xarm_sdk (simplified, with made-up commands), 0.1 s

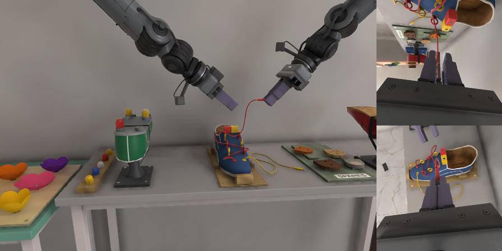R 423 -111 200, 0 69 -73, 100 0 0, 6. L 415 9 194, 22 -73 -64, 97 14 18, 17. Base. Camera -310 172 311, 97 -5 -24, -6 -100 -2
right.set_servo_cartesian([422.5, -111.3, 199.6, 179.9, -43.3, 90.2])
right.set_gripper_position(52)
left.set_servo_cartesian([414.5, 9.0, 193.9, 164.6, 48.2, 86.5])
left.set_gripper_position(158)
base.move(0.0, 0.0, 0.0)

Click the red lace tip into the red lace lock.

right.set_servo_cartesian([426.7, -78.9, 188.0, 179.8, -50.9, 90.1])
right.set_gripper_position(0)
left.set_servo_cartesian([423.8, 12.3, 208.3, 170.8, 59.9, 86.5])
